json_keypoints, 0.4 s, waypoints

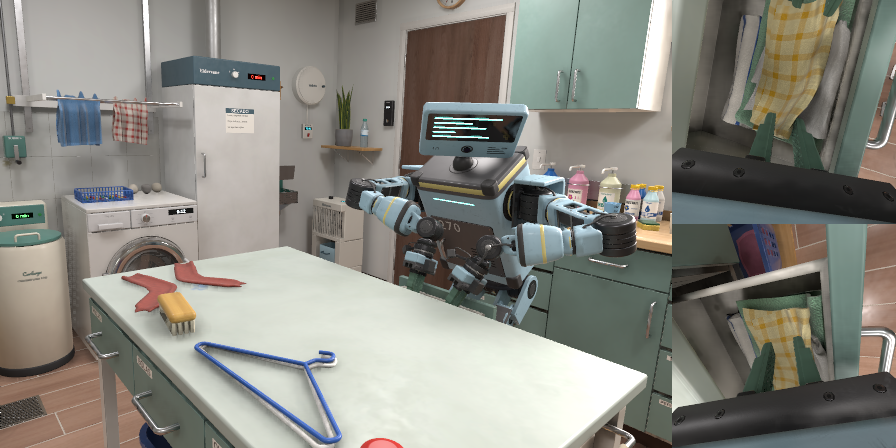R 465 83 804, 37 5 -93, -93 -1 -37, 24. L 469 224 803, 35 -33 -88, -93 0 -37, 22. Base. Camera 1576 1003 1300, -64 -74 -20, -76 65 3
{"right": {"points": [419.9, 77.7, 914.8, 485.0, 83.5, 811.8, 444.1, 83.2, 795.3]}, "left": {"points": [427.0, 263.4, 908.0, 449.6, 224.2, 795.0, 488.2, 224.0, 810.4]}, "base": [0.0, 0.0, 0.000]}

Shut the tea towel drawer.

{"right": {"points": [402.2, 78.9, 947.7, 467.0, 84.3, 844.4, 426.0, 84.2, 828.1]}, "left": {"points": [409.2, 263.0, 941.1, 428.5, 223.8, 826.8, 472.8, 223.5, 844.3]}, "base": [-0.1, 0.3, 0.000]}
